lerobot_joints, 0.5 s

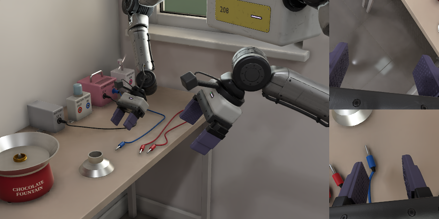R joints -3 70 -66 114 -53 -39 -68, 286 -349 68, 77 18 -61, 23 -97 0, 50. L joints 23 50 -22 124 -120 77 19, 480 255 333, 46 -40 -79, -46 -87 18, 94. Torso joints 468. Base. Camera 1053 905 769, -55 -73 -41, -79 61 -2
{"right_j1.pos": -3.5, "right_j2.pos": 70.1, "right_j3.pos": -66.5, "right_j4.pos": 114.3, "right_j5.pos": -53.2, "right_j6.pos": -39.0, "right_j7.pos": -67.7, "right_grip.pos": 53, "left_j1.pos": 22.8, "left_j2.pos": 50.1, "left_j3.pos": -21.7, "left_j4.pos": 124.4, "left_j5.pos": -120.1, "left_j6.pos": 76.7, "left_j7.pos": 19.3, "left_grip.pos": 100, "t1.pos": 468.2, "forward.pos": 0.0, "left.pos": 0.0, "turn_left.pos": 0.0}

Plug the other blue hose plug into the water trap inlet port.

{"right_j1.pos": 1.0, "right_j2.pos": 66.1, "right_j3.pos": -67.3, "right_j4.pos": 110.4, "right_j5.pos": -55.0, "right_j6.pos": -29.1, "right_j7.pos": -72.2, "right_grip.pos": 53, "left_j1.pos": 22.7, "left_j2.pos": 50.1, "left_j3.pos": -21.7, "left_j4.pos": 124.4, "left_j5.pos": -120.0, "left_j6.pos": 76.7, "left_j7.pos": 19.2, "left_grip.pos": 100, "t1.pos": 468.2, "forward.pos": 0.1, "left.pos": -0.1, "turn_left.pos": 0.0}
